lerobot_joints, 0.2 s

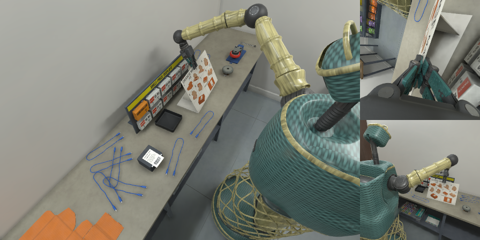R joints 126 47 26 76 -50 -94 -80, 719 -556 1061, -49 3 -87, 87 -6 -50, 3. Torso joints 710. Base. Camera 333 500 1912, 27 -53 -81, -91 -40 -4
{"j1.pos": 125.8, "j2.pos": 46.7, "j3.pos": 26.4, "j4.pos": 75.7, "j5.pos": -49.7, "j6.pos": -94.3, "j7.pos": -79.9, "grip.pos": 2, "t1.pos": 709.9, "forward.pos": 0.0, "left.pos": 0.0, "turn_left.pos": 0.0}

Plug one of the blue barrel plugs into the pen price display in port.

{"j1.pos": 128.2, "j2.pos": 47.0, "j3.pos": 25.9, "j4.pos": 76.8, "j5.pos": -49.4, "j6.pos": -95.7, "j7.pos": -79.4, "grip.pos": 0, "t1.pos": 710.2, "forward.pos": 0.0, "left.pos": 0.0, "turn_left.pos": 0.0}
